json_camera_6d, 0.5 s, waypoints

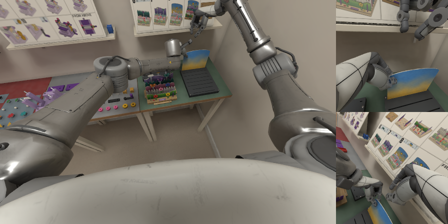R 150 -450 640, -23 43 87, -69 -71 17, 4, tips 16 36 134, 17 65 135, 7 47 80, -11 43 71. L 124 -391 773, 57 18 80, 27 88 -39, 0, tips 18 -45 133, 18 -56 135, 7 -47 74, -11 -44 65. Base. Camera 620, 0 -50 -86
{"right": {"position": [0.150, -0.450, 0.640], "rotation": [-0.689, 0.559, -0.461, -0.686, -0.708, 0.167], "gripper": 0.004, "thumb": [0.016, 0.036, 0.134], "index": [0.017, 0.065, 0.135], "middle": [0.007, 0.047, 0.080], "ring": [-0.011, 0.043, 0.071]}, "left": {"position": [0.124, -0.391, 0.773], "rotation": [0.773, -0.445, -0.452, 0.274, 0.877, -0.394], "gripper": 0.000, "thumb": [0.018, -0.045, 0.133], "index": [0.018, -0.056, 0.135], "middle": [0.007, -0.047, 0.074], "ring": [-0.011, -0.044, 0.065]}, "base": [0.000, 0.000, 0.000]}

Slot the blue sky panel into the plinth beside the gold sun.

{"right": {"position": [0.150, -0.450, 0.640], "rotation": [-0.689, 0.559, -0.461, -0.686, -0.709, 0.167], "gripper": 0.005, "thumb": [0.016, 0.036, 0.134], "index": [0.017, 0.065, 0.135], "middle": [0.007, 0.047, 0.080], "ring": [-0.011, 0.043, 0.071]}, "left": {"position": [0.124, -0.400, 0.758], "rotation": [0.776, -0.443, -0.449, 0.267, 0.876, -0.401], "gripper": 0.000, "thumb": [0.023, -0.086, 0.109], "index": [0.027, -0.016, 0.108], "middle": [0.007, -0.048, 0.068], "ring": [-0.011, -0.046, 0.060]}, "base": [0.000, 0.000, 0.000]}
